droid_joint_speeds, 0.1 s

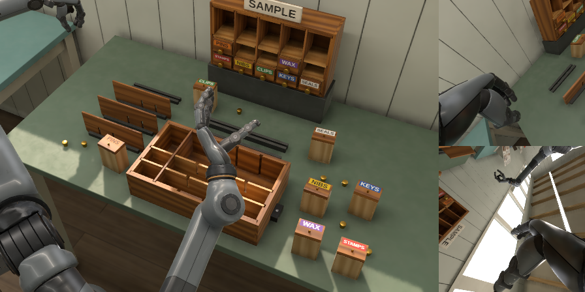R joints 6 65 -6 121 10 28 -25, 560 -204 409, 88 30 37, -39 89 23, 96, tips 17 -13 122, 29 106 123, 6 107 125, -18 107 121. L joints 130 129 -122 116 81 -65 27, 481 537 265, 0 0 -100, -97 -26 0, 20, tips 17 -29 124, 25 -65 125, 6 -65 124, -13 -40 66. Torso joints 612. Base. Camera 71 -846 1164, 39 56 -73, 81 -58 0

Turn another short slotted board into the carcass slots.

[0.49, -0.20, -0.44, -0.33, -1.32, 0.21, -0.77, 0.00, 0.000, 0.000, 0.000, 0.000, 0.000, 0.000, 0.000, 0.000, 0.000, 0.000, 0.000, 0.000, -0.01, 0.00, -0.01, 0.00, -0.01, 0.02, 0.01, 0.79, 0.000, 0.000, 0.000, 0.000, 0.000, 0.000, 0.000, 0.000, 0.000, 0.000, 0.000, 0.000, 0.006, 0.000, 0.000, 0.00]
